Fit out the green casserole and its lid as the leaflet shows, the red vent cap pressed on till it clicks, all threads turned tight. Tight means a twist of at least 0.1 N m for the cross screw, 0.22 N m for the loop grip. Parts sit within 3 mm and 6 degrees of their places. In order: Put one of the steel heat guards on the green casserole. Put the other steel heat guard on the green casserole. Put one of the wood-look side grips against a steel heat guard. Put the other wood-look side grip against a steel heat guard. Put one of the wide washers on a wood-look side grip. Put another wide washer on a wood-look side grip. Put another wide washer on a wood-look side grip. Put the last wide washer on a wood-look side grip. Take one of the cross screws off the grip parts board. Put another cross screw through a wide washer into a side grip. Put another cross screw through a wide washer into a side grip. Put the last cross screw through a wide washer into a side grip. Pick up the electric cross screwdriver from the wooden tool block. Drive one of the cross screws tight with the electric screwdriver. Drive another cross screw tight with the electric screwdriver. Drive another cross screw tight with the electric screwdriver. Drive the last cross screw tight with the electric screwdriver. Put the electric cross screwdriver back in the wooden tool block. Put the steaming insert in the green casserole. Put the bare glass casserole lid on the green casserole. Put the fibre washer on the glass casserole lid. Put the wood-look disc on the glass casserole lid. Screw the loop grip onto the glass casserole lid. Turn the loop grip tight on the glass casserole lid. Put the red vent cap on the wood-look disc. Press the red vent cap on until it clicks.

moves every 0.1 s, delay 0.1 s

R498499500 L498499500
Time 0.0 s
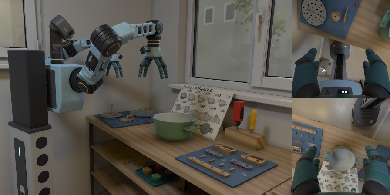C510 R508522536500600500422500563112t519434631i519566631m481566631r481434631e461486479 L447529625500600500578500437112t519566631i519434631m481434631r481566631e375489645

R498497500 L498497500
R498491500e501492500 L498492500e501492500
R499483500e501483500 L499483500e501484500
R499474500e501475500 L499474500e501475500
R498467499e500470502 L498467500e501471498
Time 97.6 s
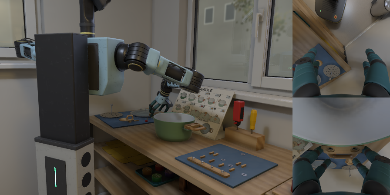C510 R519584611472588539419500442088t519451630i519555630m481537632r481465631e551527515 L403541612500600499401500514112t519566631i519434631m481434631r481566631e332491586

Rt500494500i500505500m500508500r500492500
Rt500485500i500513500m500521500r500476500
Rt500491501i500509501
Rt500496500i500502500m500515499
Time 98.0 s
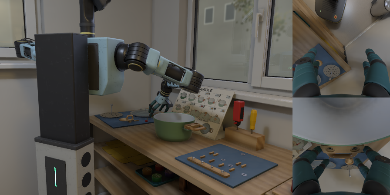C510 R518584611471588538419499441107t519440631i519564630m481549632r481452632e551527515 L403541612500600499401500514112t519566631i519434631m481434631r481566631e332491586

Ri500495501
hold
hold
Ri500498500
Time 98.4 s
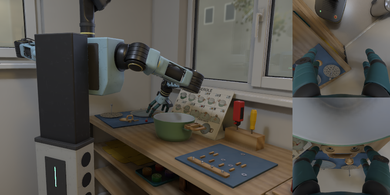C510 R518584611471588538419499441105t519440631i519561631m481560631r481440631e551527515 L403541612500600499401500514112t519566631i519434631m481434631r481566631e332491586

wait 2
R500494499
R500489499
R500483499
R500482498
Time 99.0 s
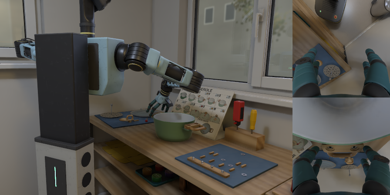C510 R518582611471588538419499441104t519440631i519560631m481560631r481440631e551527515 L403541612500600499401500514112t519566631i519434631m481434631r481566631e332491586

R500486499
hold
hold
hold
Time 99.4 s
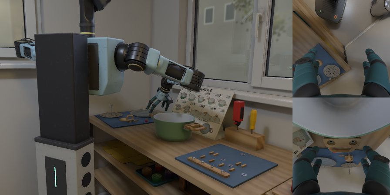C510 R518578611471588538419499442104t519440631i519560631m481560631r481440631e552525515 L403541612500600499401500514112t519566631i519434631m481434631r481566631e332491586

R500499499
hold
Rm500501500r500499500
Rt500498500i500502500m500502500r500498500
Rt500496500i500504500m500504500r500496500
Rt500495500i500505500m500505500r500495500
Ri500504500
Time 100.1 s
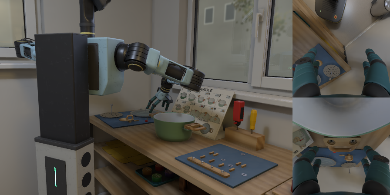C510 R518578611471588538419499441111t519436631i519563631m481563631r481437631e552525515 L403541612500600499401500514112t519566631i519434631m481434631r481566631e332491586

Rm500503500r500497500
hold
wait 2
R505499487500498499500t500513500i500488500m500488500r500512500
R512498474499495498500
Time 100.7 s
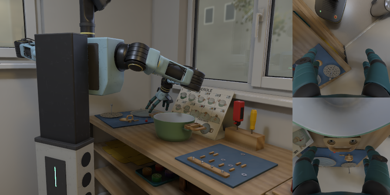C510 R519578610471588538419499441111t519437631i519564631m481565631r481435631e552525514 L403541612500600499401500514112t519566631i519434631m481434631r481566631e332491586

R523498453497490497500t500512500i500489500m500488500r500511500
R531498438496487496500t500512500i500490500m500489500r500510500
R536499426495484496500t500512494i500489500m500489500r500511500
R538500421494483495500t500512490i500489496m500489495r500511497
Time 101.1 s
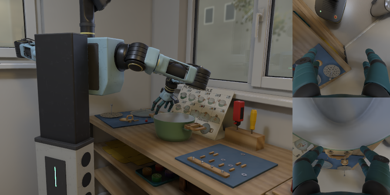C510 R527578593471590532427501432080t519454630i519550632m481550631r481449632e557521500 L403541612500600499401500514112t519566631i519434631m481434631r481566631e332491586

R539499419494482495500t500517482i500489491m500489490r500510492
R539499418494482495500t500514485i500486485m500485484r500513486
R539499418494482494500t500512488i500485483m500485484r500516483
R539499418494482494500t500509493i500487486m500487487r500513485
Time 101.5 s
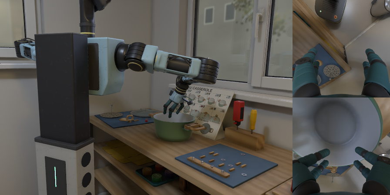C510 R539578567471593522441501419046t519472612i519534619m481534618r481465620e558511480 L403541612500600499401500514112t519566631i519434631m481434631r481566631e332491586

R538500418495482494500t500503497i500491490m500491491r500510489
R538500418495482494500t500503499i500492495m500492495r500508494
R538501418496482494500t500501499i500498499m500498499r500503499
R539504418496483493500t500506498i500494498m500495498r500506498e478464459
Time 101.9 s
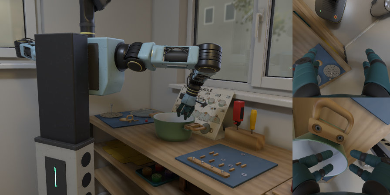C510 R551578541475596512458500409031t519477609i519524610m481524610r481476610e553498464 L404541612500600499401500514112t519566631i519434631m481434631r481566631e332491586

R539508419496483493500t500501500i500501500m500498499r500499500
R538512419497483493500t500504499i500496497m500493496r500505497
R537517420497482493500t500498501i500500499m500500499r500501499
R537521420497482492500m500501500
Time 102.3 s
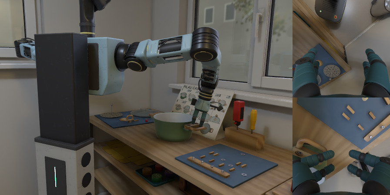C510 R563582516480598505476500403026t519480608i519522609m481520608r481479609e546488453 L404541612500600499401500514112t519566631i519434631m481434631r481566631e332491586

R537524421498482492500t500498501
R537526421498483492500
R536527422499483492500
R536527422499483491500e493502491
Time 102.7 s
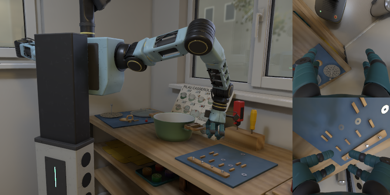C510 R575590491487599501495500400028t519478609i519522609m481522609r481479609e542484450 L404541612500600499401500514112t519566631i519434631m481434631r481566631e332491586

R535527422500483491500
R534526425500483491500
R527526439500486493500
R520524456500489494500
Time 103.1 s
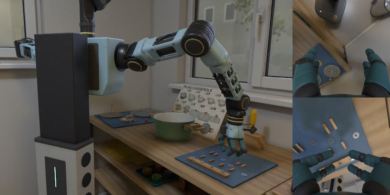C510 R586599467496600500513501401028t519478609i519522609m481522609r481479609e541487447 L404541612500600499401500514112t519566631i519434631m481434631r481566631e332491586

R512517475499493496500
R505509488499496497500
hold
hold
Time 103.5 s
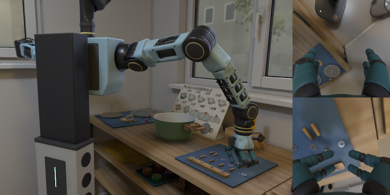C510 R589603461499600499519499402028t519478609i519522609m481522609r481479609e542490447 L404541612500600499401500514112t519566631i519434631m481434631r481566631e332491586

hold
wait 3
R499500501
hold
hold
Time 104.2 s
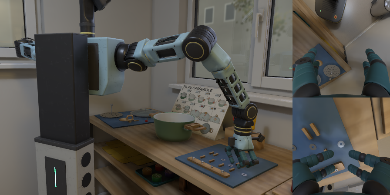C510 R589603461499600499519499402028t519478609i519522609m481522609r481479609e542490448 L404541612500600499401500514112t519566631i519434631m481434631r481566631e332491586

hold
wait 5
R500504499500496500500
R501510498500492500500
R501516498500487500500
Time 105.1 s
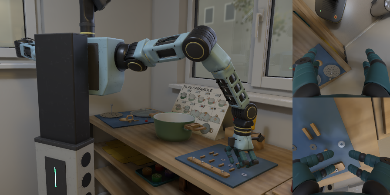C510 R589604461499600499521499402028t519478609i519522609m481522609r481479609e542491448 L404541612500600499401500514112t519566631i519434631m481434631r481566631e332491586

R501519498501485500500
R501518498500488500500
R500516499
R499512499
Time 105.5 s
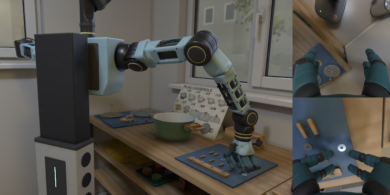C510 R589610460499600499535500406028t519478609i519522609m481522609r481479609e545495450 L404541612500600499401500514112t519566631i519434631m481434631r481566631e332491586

R499509500
R499506500
hold
hold
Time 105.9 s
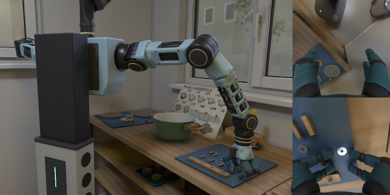C510 R589613460499600499536499407028t519478609i519522609m481522609r481479609e546496451 L404541612500600499401500514112t519566631i519434631m481434631r481566631e332491586

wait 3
R500501499
R500502499
hold
hold
R499502499500500500500t500499501
Ri500500501
Rr500499501
Rt500499502
hold
hold
Ri500499501r500499501
Rt500505500i500495500m500495500r500505500
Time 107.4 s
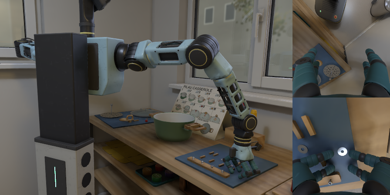C510 R589613460500600500536500407028t519478609i519522609m481522609r481478609e546496451 L403541612500600499401500514112t519566631i519434631m481434631r481566631e332491586

hold
Ri500495500
Rt500505500i500495500m500495500r500505500
Rt500504501i500496501m500495501r500504501
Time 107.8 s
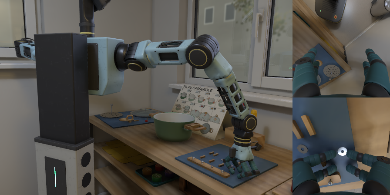C510 R589613460500600499536500407017t519484608i519517608m481517609r481483608e546496451 L403541612500600499401500514112t519566631i519434631m481434631r481566631e332491586

Rt500504501i500496501r500504501
R500502499t500504501i500496501m500496501r500504501
Rt500504500i500495500m500495500r500505500
R500502499t500500501i500500501m500495500r500505500
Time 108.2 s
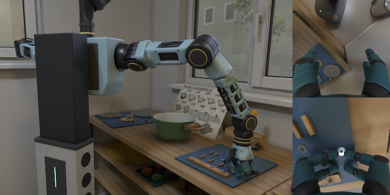C510 R589613460500600499536499407009t519488609i519513609m481512609r481488609e546496452 L403541612500600499401500514112t519566631i519434631m481434631r481566631e332491586

Rm500495500r500505500
Rm500495500r500505500
Rm500495500r500505500
Rt500502499i500496498m500498498r500502498
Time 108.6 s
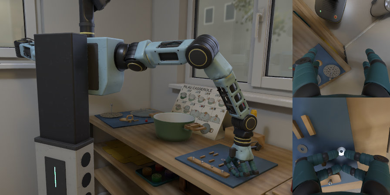C510 R589613460500600499536499407009t519488609i519513609m481506609r481494609e546496451 L403541612500600499401500514112t519566631i519434631m481434631r481566631e332491586

Rt500505497i500493496m500496495r500504495
Rt500506495i500490493m500493493r500507493
Rt500506496i500491494
Ri500490494
Rt500507496m500494496r500506496
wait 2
R500494499
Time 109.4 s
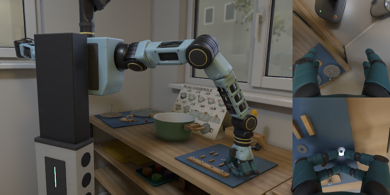C510 R589613460500600499536499407009t519488609i519513609m481506607r481494607e546496452 L403541612500600499401500514112t519566631i519434631m481434631r481566631e332491586

R499485500500498500500
R498470503500493500500
R494459510500486500500
R485458528500480500500
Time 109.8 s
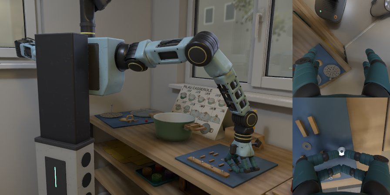C510 R589606461500600499542499409008t519489608i519513610m481506607r481494607e543491448 L404541612500600499401500514112t519566631i519434631m481434631r481566631e332491586

R477463547500475501500
R470469562500473501500t500505497i500489492e493482498
R468473568500472501500e497488501
R467474570501471500500e499494501
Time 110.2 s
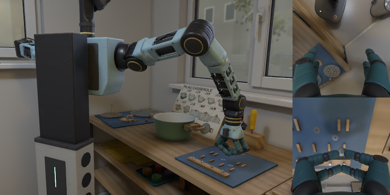C510 R581595478500600499565499424008t519489608i519513610m481506607r481494607e540484447 L404541612500600499401500514112t519566631i519434631m481434631r481566631e332491586

R466475570501471500500
R467476567501473500500
R469477562500475501500
R473479555500478501500
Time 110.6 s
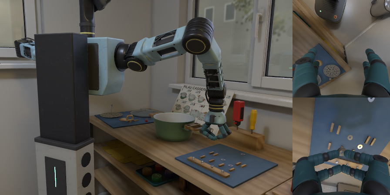C510 R572588500501600499585499447008t519489609i519513610m481506607r481494607e542484449 L404541612500600499401500514112t519566631i519434631m481434631r481566631e332491586

R475481551501479501500
R477484547501481500500
R478486545501481500500
R478490544500482500500
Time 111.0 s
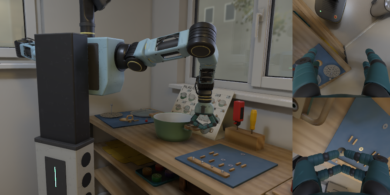C510 R564582516501600499595499468008t519489609i519513610m481506607r481494607e546488453 L404541612500600499401500514112t519566631i519434631m481434631r481566631e332491586

R478493544500483500500
R478497543500483501500
R479499542501484501500
R483506534501485500500
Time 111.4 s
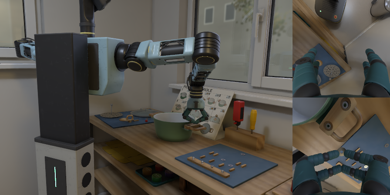C510 R558581530500600499599500487008t519489609i519513610m481506607r481494607e552495461 L404541612500600499401500514112t519566631i519434631m481434631r481566631e332491586

R487511525501487500500
R492511513
R496507505500495500500
Rt500505498i500489491
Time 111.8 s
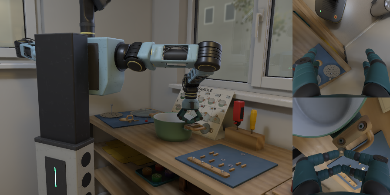C510 R555584537500600499600500498008t519489609i519513610m481506607r481494607e554501466 L404541612500600499401500514112t519566631i519434631m481434631r481566631e332491586

hold
hold
hold
Rt500507495
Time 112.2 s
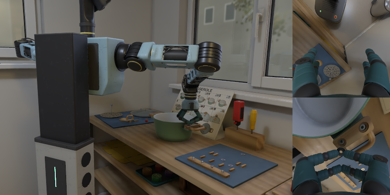C510 R555584537500600499600500499008t519487611i519511608m481506607r481494607e555501466 L404541612500600499401500514112t519566631i519434631m481434631r481566631e332491586

Ri500492494
hold
hold
R500504506
R501508511t500508494i500492496
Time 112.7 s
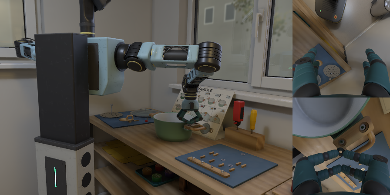C510 R555584537500600499600500499008t519487611i519511607m481506607r481494607e555501466 L403541612500600499401500514112t519566631i519434631m481434631r481566631e332491586

R501511512
R501510508
R500507504
hold
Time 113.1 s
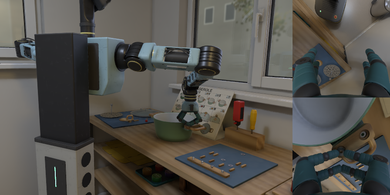C510 R555587540500600499600500499008t519488610i519512609m481506607r481494607e556504470 L404541612500600499401500514112t519566631i519434631m481434631r481566631e332491586

hold
hold
Rt500506495i500490492
hold
